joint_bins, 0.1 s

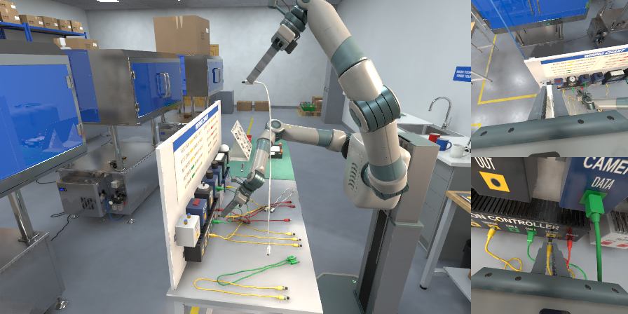R joints 102 0 -122 88 -119 60 103, 736 69 890, 61 -1 -79, -1 -100 0, 12. L joints 149 35 -92 61 -80 107 27, 594 347 1572, 62 0 -79, 0 -100 0, 15. Torso joints 678. Base. Camera 544 1177 1623, 11 -93 -35, -99 -12 0

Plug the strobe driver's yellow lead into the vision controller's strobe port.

128 128 128 128 128 128 128 1 128 128 128 128 128 128 128 0 128 128 128 128
